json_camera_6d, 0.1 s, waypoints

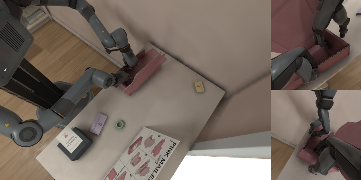R -87 -45 914, -5 40 92, 75 -59 30, 50, tips 17 14 124, 27 80 125, 6 81 125, -16 80 121. L -43 -142 970, -13 30 95, -74 -67 11, 0, tips 11 -29 123, 23 -41 121, 6 -43 122, -13 -48 121. Base. Camera 878, 1 -38 -92
{"right": {"position": [-0.087, -0.045, 0.914], "rotation": [-0.661, -0.701, 0.269, 0.749, -0.593, 0.295], "gripper": 0.050, "thumb": [0.017, 0.014, 0.124], "index": [0.027, 0.080, 0.125], "middle": [0.006, 0.081, 0.125], "ring": [-0.016, 0.080, 0.121]}, "left": {"position": [-0.043, -0.142, 0.970], "rotation": [-0.661, 0.684, -0.308, -0.739, -0.666, 0.107], "gripper": 0.000, "thumb": [0.011, -0.029, 0.123], "index": [0.023, -0.041, 0.121], "middle": [0.006, -0.043, 0.122], "ring": [-0.013, -0.048, 0.121]}, "base": [0.000, 0.000, 0.000]}

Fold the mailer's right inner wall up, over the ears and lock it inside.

{"right": {"position": [-0.086, -0.045, 0.918], "rotation": [-0.656, -0.704, 0.271, 0.754, -0.599, 0.270], "gripper": 0.049, "thumb": [0.017, 0.014, 0.124], "index": [0.027, 0.080, 0.125], "middle": [0.006, 0.079, 0.125], "ring": [-0.016, 0.081, 0.121]}, "left": {"position": [-0.043, -0.141, 0.974], "rotation": [-0.672, 0.674, -0.306, -0.729, -0.676, 0.110], "gripper": 0.001, "thumb": [0.016, -0.055, 0.114], "index": [0.022, -0.023, 0.109], "middle": [0.006, -0.039, 0.120], "ring": [-0.013, -0.048, 0.121]}, "base": [0.000, 0.000, 0.001]}
